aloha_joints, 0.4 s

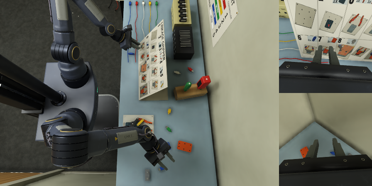R joints -10 32 -14 110 -103 44 -53, 557 -351 1036, 56 -57 -60, -72 -69 -1, 39. L joints 72 24 51 136 21 -22 115, 429 318 974, 71 -2 -71, -2 -100 0, 17. Torso joints 577. Base. Camera 431 -277 1917, 0 30 -96, 100 -3 -1
[1.259, 0.422, 0.882, 2.382, 0.367, -0.380, 2.004, 0.16, -0.180, 0.551, -0.249, 1.917, -1.801, 0.761, -0.929, 0.35, 0.577, 0.000, 0.000, 0.000]

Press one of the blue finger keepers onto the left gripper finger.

[1.592, 0.748, 0.854, 2.348, -0.062, -0.366, 1.890, 0.16, -0.192, 0.597, -0.246, 1.903, -1.792, 0.797, -0.891, 0.35, 0.578, 0.000, 0.000, 0.000]
